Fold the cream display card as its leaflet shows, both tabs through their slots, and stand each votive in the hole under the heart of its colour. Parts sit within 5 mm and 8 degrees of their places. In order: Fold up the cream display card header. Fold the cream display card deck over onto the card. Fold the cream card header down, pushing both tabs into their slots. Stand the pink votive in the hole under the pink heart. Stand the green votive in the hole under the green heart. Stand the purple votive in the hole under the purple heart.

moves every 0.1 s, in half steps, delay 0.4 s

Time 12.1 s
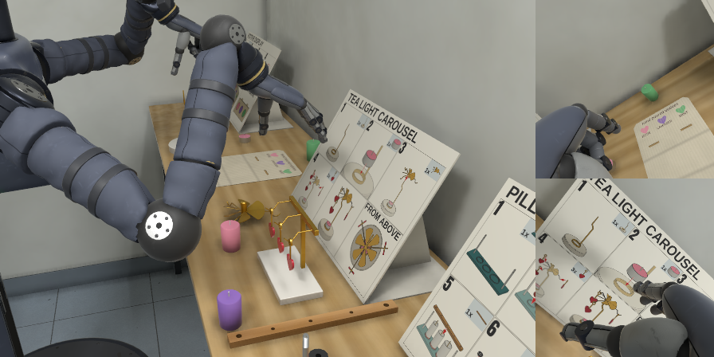C524 R504584473500600500593500537058t579564599i525635606m504639615r485629612l467611598e461596416 L454572575500600500407500463072t515512623i515394624m506456574r490460566l479461560e398567625

Rt491491512i502482516m500431519r503450521l501481512
Rt483485515i502478517m501396486r506407498l510440510
Rt475482512i501478514m501416447r507411457l516420479
Rt482487506m501461442r505450441l513442453
Rt490493502i500490504r502488460l509479456
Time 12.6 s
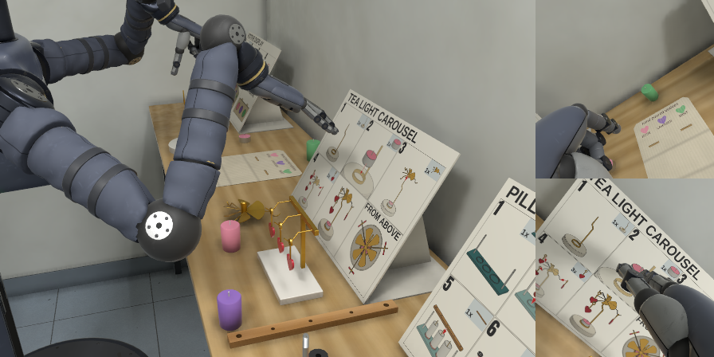C524 R504584473500600500593500537017t558597582i528634606m504624622r483626613l461616593e461596416 L454572575500600500407500463072t515512623i515394624m506456574r490460566l479461560e398567625

Rt497497501l503500480
Rt499498502m500500497r500500494l501501494
R497504508500498500500t500498500 L507506501t500493502i500507502
R492514527498490501500t500499500e500496496 L522522502500502500500t500488501i500511501e490496507
R485528553498482501500e501490493 L539540505500506500500t500489501i500511501e482490514
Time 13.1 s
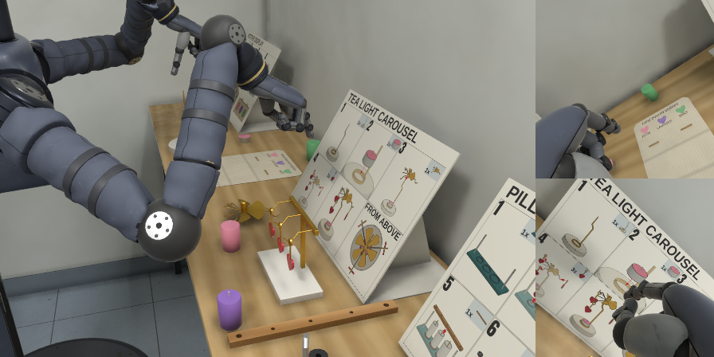C524 R504584473500600500593500537000t533580594i529610621m505540566r490537563l478537557e461596416 L454572575500600500407500463072t515512623i515394624m506456574r490460566l479461560e398567625

R478540575499474503500e503484494 L555556510498508501500t500490499i500512495e487500509
R473548586497466504500e508490507 L567570512499510503500t500491495i500512488e498520501
R474550588497464504500e512506528 L572576512499512503500t500489488i501513483
R475548585497464504500e512522545 L574576511498514501500t501487487i500505495
R475546581496462502500e510524549 L573576509498514501500t500489497i500507500m500500498r500500498l500500499
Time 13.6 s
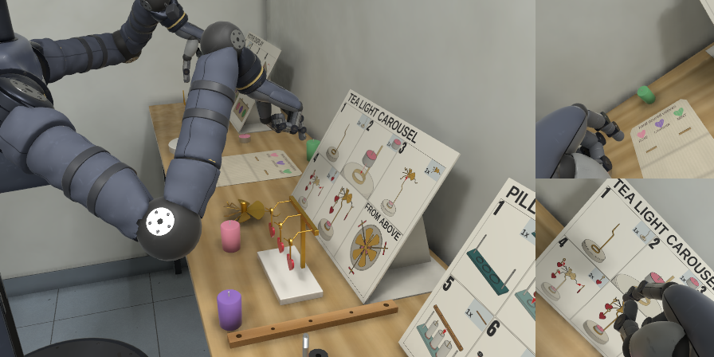C524 R501590484499600498587502549000t533578595i529610621m505541564r490538559l478537555e461594415 L462580576499600500406499466052t515499624i515409625m506456574r490460566l479461560e396567627

R474544579496462502500 L571576510500514500500t500498495i500501497m500501500r500500499l501500500e518546479
R475544577496462502500 L571576510500514500500t499497497i500504497m500500499l500500499
R476544576496464502500 L571576510499514503500t500490494i501508497m500500498r500500498l500500498
R476544576496464500500 L570576509499514503500t500501498i500498500m500500501r500500501l500500501
R476544576496462500500 L568578509500514500500t500499500i500502498m500500499r500500499l501500500
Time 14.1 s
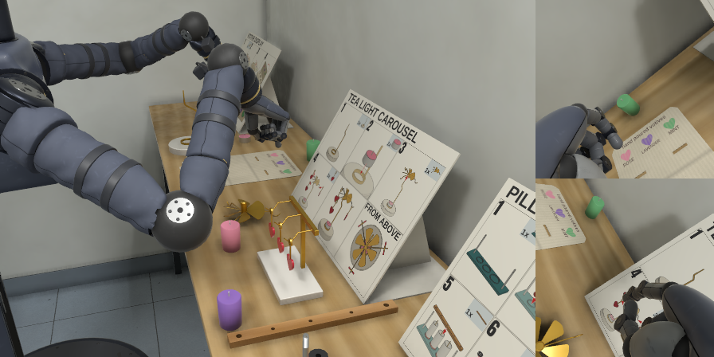C524 R493603507498600493564507576000t533578595i529610621m505541564r490538559l478537555e465599427 L482601579496600499402496479027t516483614i516424613m506457573r490460565l479461559e400577623

R476546576496462500500 L568580509500514500500t500507498i499494497m500500502r500500502l500500502
R475548578497464499500 L565578509500512500500r500500501
R475552581497464499500 L560578507500510500500l500500501
R472554580497464499500 L547566504500508500500
R473556577497466499500 L530550502500506500500
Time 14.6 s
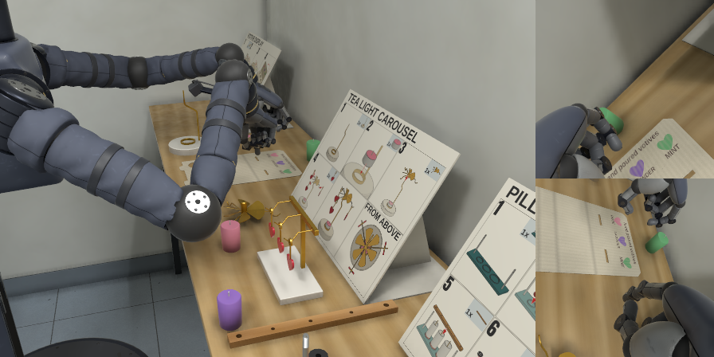C524 R488614525500599488536511592000t533578595i529610621m505540564r490538559l478537555e466602439 L499620582493600499401493491024t516481609i516426609m506457573r490460565l479461559e406584616

R478552566497472499500 L516532501
R485542544499482498500 L505514502
R491526523499490498500
R497512506500496500500
hold
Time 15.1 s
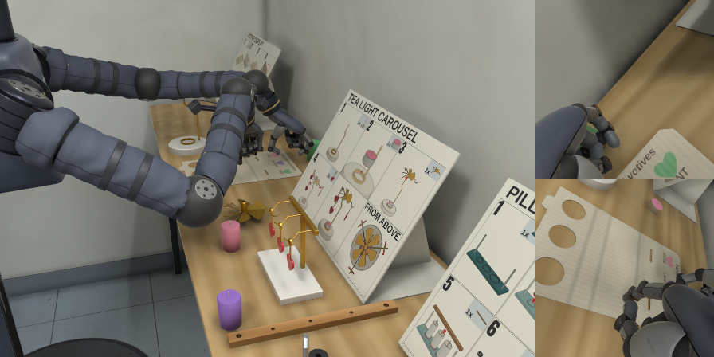C524 R480631549505599484501516599000t533578595i529610621m505540564r490538559l478537555e465606460 L512638583492600500400492499030t516484607i516422607m506457574r490460566l479461560e415590604

hold
L500500500500502500500
hold
hold
R501512502 L499514498
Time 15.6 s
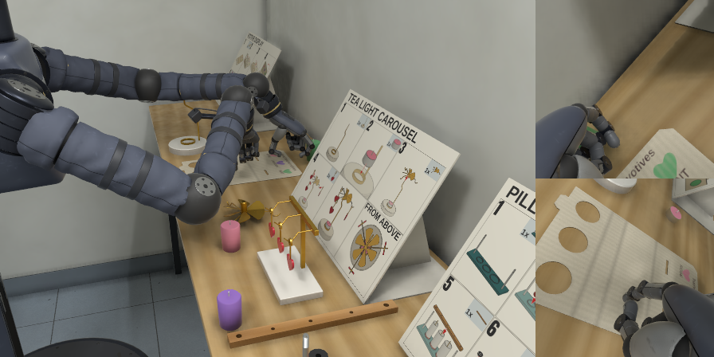C524 R479634552506599484497516599000t533578595i529610621m505540564r490538559l478537555e464607462 L513638584492600500400492499030t516484607i516422607m506457574r490460566l479461560e414590604

R501524502 L499528498
R501524502 L500530500
R500518500 L500522500e499504498
R499514498 L500518500
R500512496 L498514501
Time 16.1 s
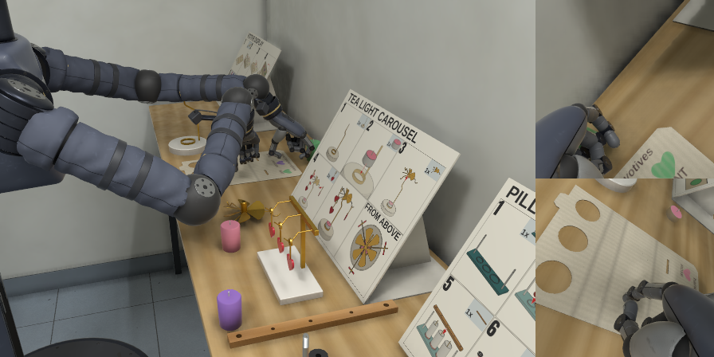C524 R479637552506599485497516599000t533578595i529610621m505541564r490538559l478537555e463608462 L512641583492600500400492499030t516484607i516422607m506457574r490460566l479461560e414591604

R501508497 L487508498
L479502495
Ri500499501 L485496497i500500501
L495490498
L499484498
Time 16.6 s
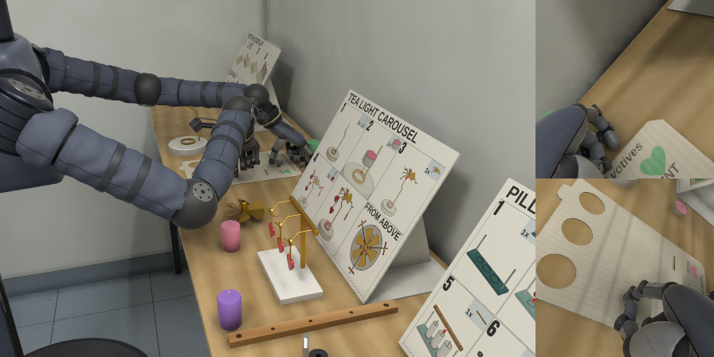C524 R479640552506599486497515599000t533578595i529610621m505540564r490538559l478537555e462610461 L511645583493600500400493499030t516484607i516422607m506457574r490460566l479461560e413593604

Ri499500500 L499480498
R499508498497502499500 L496476500i500504499
L493470499i501504499
Ri498500500 L489458497i501505499
R502506499 L483450493
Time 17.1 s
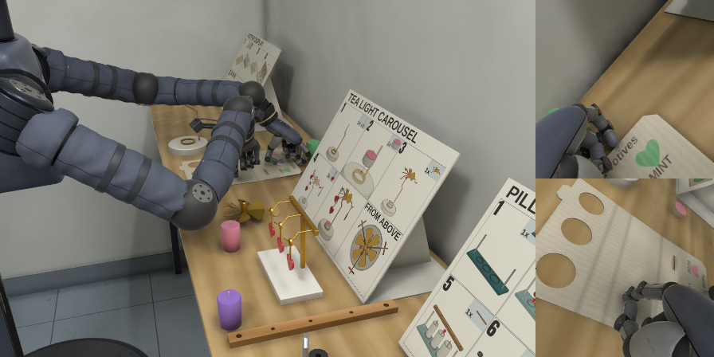C524 R479640552506599486497514599000t533578595i530610621m505540564r490538559l478537555e462610461 L510643583492600500400492499031t516484607i515419608m506457574r490460566l479461560e412593606

L476450492i501506498
L470452491e486478525
L466456491i501507498
Ri497499501 L460462489i501506499
L460468489
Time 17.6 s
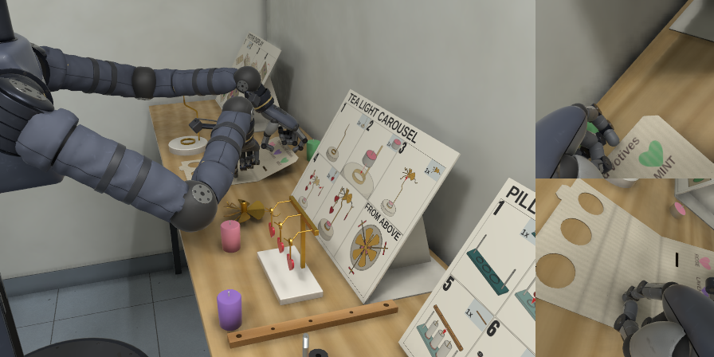C524 R479640552505599486497514599000t533578595i530610621m505540564r490538559l478537555e462610461 L506631582493600500400493499031t516484607i515419608m506457574r490460566l479461560e410588610

L463472490
L474476493i500503501
Ri498500500 L487476496i500502501
L494476501i500500501
L491480509i500498500
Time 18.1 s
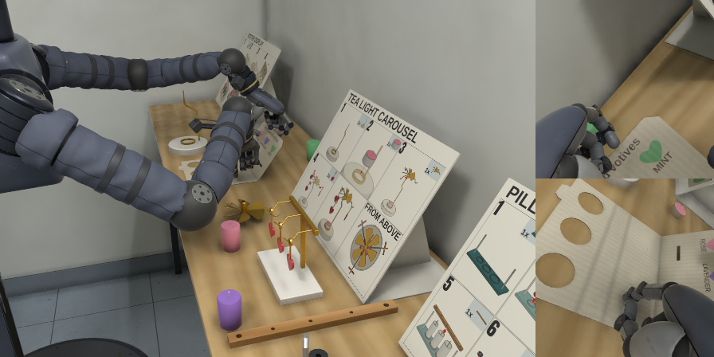C524 R479640552506599486497514599000t533578595i529610622m505540564r490538559l478537555e462610461 L497620579493600500400493499029t516484607i516424606m506457574r490460566l479461560e406585616

R502496499 L481488524i499496500
R501484502 L468496537
R498482505496500502500i500499500 L454498551
R494484505497500506500i501499500 L443498559i500499500
R487492509497500515500i502500500 L438502555501500497500e427498542
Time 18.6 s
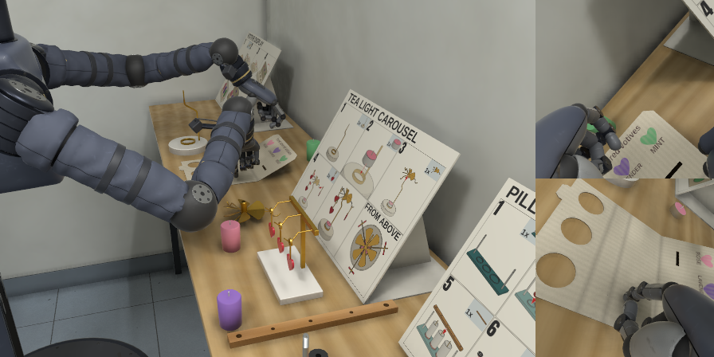C524 R479640552506599486497514599000t533578595i528611621m505541564r490538559l478537555e462610461 L493614580493600500400493499029t516484607i516424607m506457574r490460566l479461560e404583618

R480496513496498522500 L438506541500500496500e427496538
R477500517494498528500 L433516515499500494500
R475500517492498529500 L428526488500500491500
R480498513494500523500 L421536469501500488500
R486498507497500515500 L415542459500500487500
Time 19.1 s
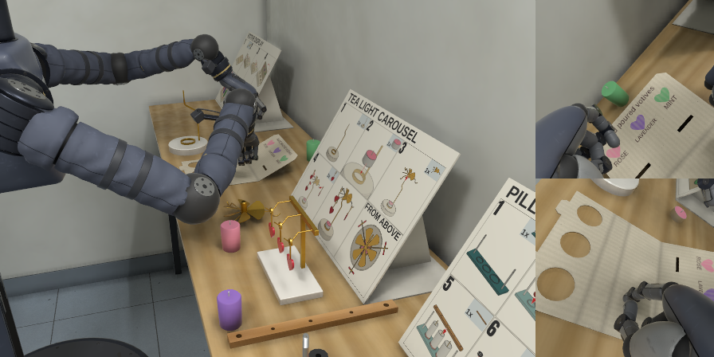C524 R476637554495598483495517598000t533578595i529610621m505540564r490538559l478537555e463608466 L477614594495600500400495499030t516484607i516421607m506457574r490460566l479461560e385583630

R493500504497500508500 L416544456500500487500
L421546458499500489500
L438556460499500494500
L458564463500500496500
L476556472
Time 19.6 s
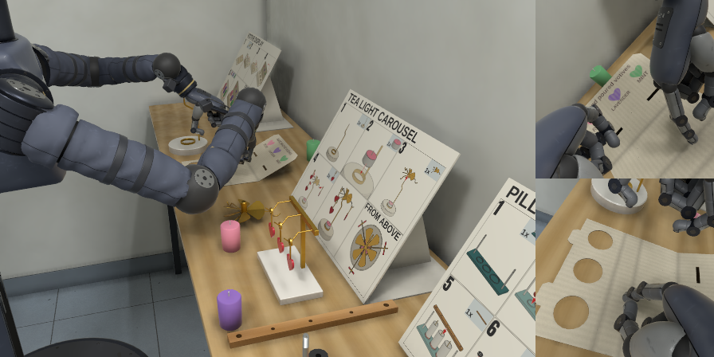C524 R471636557477595478491521597000t533578595i529610622m505541564r490538559l478537555e462607472 L455624587507600501400507499030t516484607i516421607m506457574r490460566l479461560e364587635

L486540482
L495520491
hold
L500500500
hold
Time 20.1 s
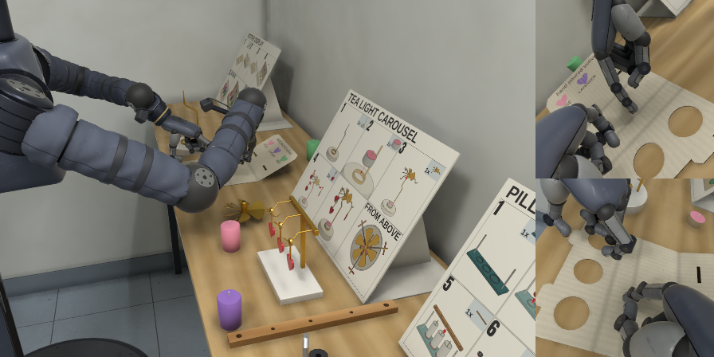C524 R471636557477595478491521597000t533578595i529610622m505540564r490538559l478537555e462607472 L445638578511599500401511499030t516484607i516421607m506457574r490460566l479461560e356592634

R500502500 L500502500
R499508498 L501512502500500504500e505496502
R499514498500498500500 L499524503499500507500
R499516498 L499524503
R499516498 L498520501499500503500
R499514498 L500516500
R501512497 L503514501501500502500
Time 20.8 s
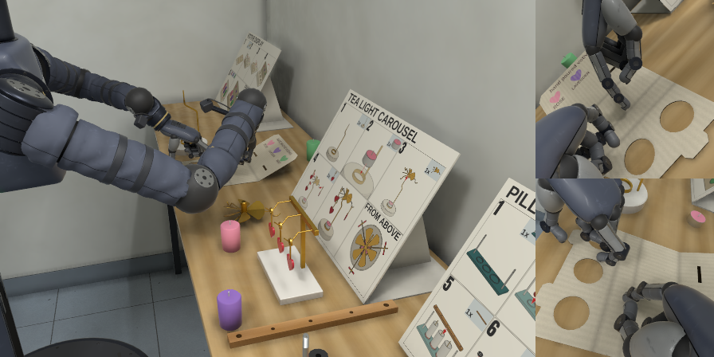C524 R471637557477595478491521597000t533578595i529610622m505540564r490538559l478537555e462607472 L444641578509600500400509499030t516484607i516421607m506457574r490460566l479461560e356593634

R501514497 L511508503
L522506507
Ri499499500 L519498506
L510492506t501500500
Ri498499500 L507486505
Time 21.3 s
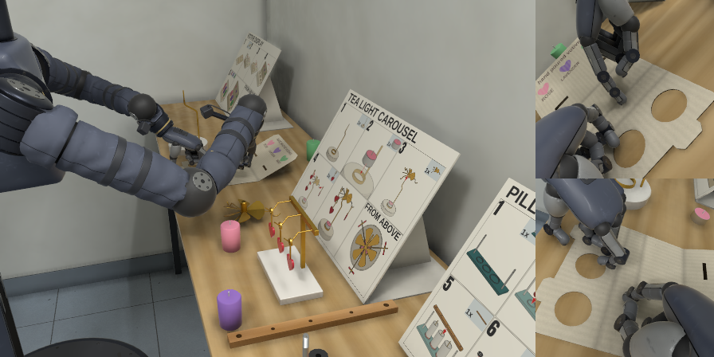C524 R471640556477595479490519598000t533578595i530611621m505540564r490538559l478537555e461609471 L444645578507600500400507499030t515484607i516421607m506457574r490460566l479461560e357595633

L508480503t500498499
L511472503
Ri499498501 L515466503t499497499
L523462506t499500500
L530460509
